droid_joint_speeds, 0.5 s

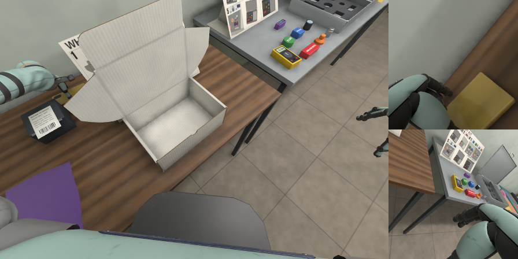R joints 12 138 -39 137 38 -13 98, 355 -406 190, 0 0 -100, 100 0 0, 81, tips 13 -10 103, 18 89 104, 3 90 105. L joints 53 74 -72 61 71 -43 74, 549 597 19, 0 0 -100, -75 -66 0, 55, tips 13 7 104, 13 -85 105, 5 -37 62. Torso joints 240. Base. Head 6 54. Camera 129 8 566, 47 6 -88, 10 -100 -1

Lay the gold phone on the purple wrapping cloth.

[0.00, 0.00, 0.00, 0.00, 0.00, 0.00, 0.00, 0.00, 0.000, 0.000, 0.000, 0.000, 0.000, 0.000, 0.000, 0.000, 0.000, -0.04, -0.04, 0.00, -0.05, -0.08, 0.07, 0.03, 0.32, 0.000, 0.000, 0.000, 0.000, 0.000, 0.000, 0.000, 0.000, 0.000, 0.000, 0.000, 0.000, 0.000, 0.00, 0.00]
